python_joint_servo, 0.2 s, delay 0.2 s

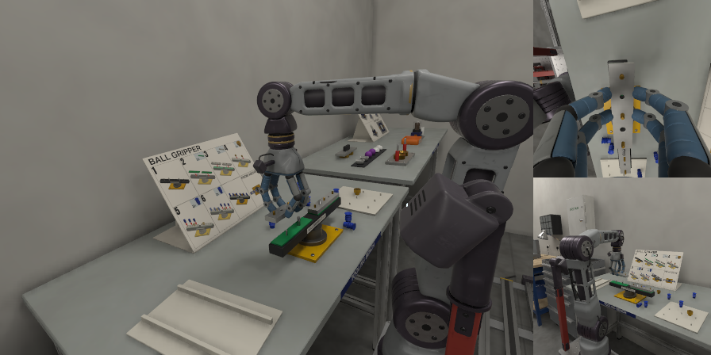R joints -16 -15 104 0 91 17, 605 85 148, 0 1 -100, 100 -3 0, 25, tips 19 -20 146, 18 21 146, -18 21 146, -18 -21 145. Torso joints 113. Base. Camera 254 590 424, 59 -75 -30, -80 -60 -8
arm.servo_j([-0.274, -0.255, 1.810, 0.008, 1.583, 0.304])
arm.gripper.move(0.025)
arm.move_thumb(0.019, -0.020, 0.146)
arm.move_index(0.018, 0.021, 0.146)
arm.move_middle(-0.018, 0.021, 0.146)
arm.move_ring(-0.018, -0.021, 0.145)
torso.move(0.113)
base.move(0.000, 0.000, 0.000)

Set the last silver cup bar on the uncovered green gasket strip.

arm.servo_j([-0.248, -0.277, 1.882, 0.002, 1.540, 0.246])
arm.gripper.move(0.011)
arm.move_thumb(0.018, 0.006, 0.134)
arm.move_index(0.018, -0.016, 0.126)
arm.move_middle(-0.018, -0.014, 0.127)
arm.move_ring(-0.018, 0.014, 0.128)
